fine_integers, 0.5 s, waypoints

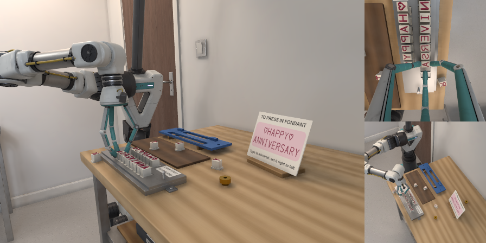R 546 -271 37, 4 0 -100, -48 -88 -2, 25, tips 0 -19 200, 17 11 199, -15 9 200. Camera 1302 -501 268, -84 51 -19, 53 85 -4
54579,-27109,3735,-30338,7821,-552,2483,0,-1859,19975,1724,1051,19918,-1527,891,19963

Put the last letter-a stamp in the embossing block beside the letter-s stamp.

54579,-27125,3706,-30354,7827,-556,2967,0,-2118,19987,1963,1197,19921,-1784,1049,19963
